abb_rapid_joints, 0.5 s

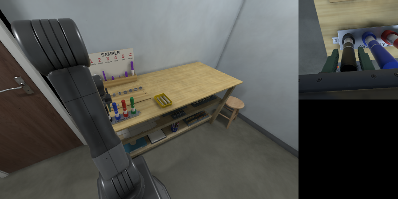R joints -7 28 97 0 55 8, 490 -10 934, 0 0 -100, -2 -100 0, 41. Torso joints 421. Base. Camera -93 -39 1471, 68 -35 -65, -46 -89 0
MoveAbsJ [-7.4,27.8,97.0,0.0,55.1,8.4], vmax, fine, tool0;
g_MoveTo 40.8;
Set_torso [420.8];
Set_base [0.0,0.0,0.0];

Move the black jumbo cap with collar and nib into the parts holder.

MoveAbsJ [-7.4,27.8,97.1,-0.2,54.9,8.5], vmax, fine, tool0;
g_MoveTo 0.8;
Set_base [0.0,0.1,0.0];
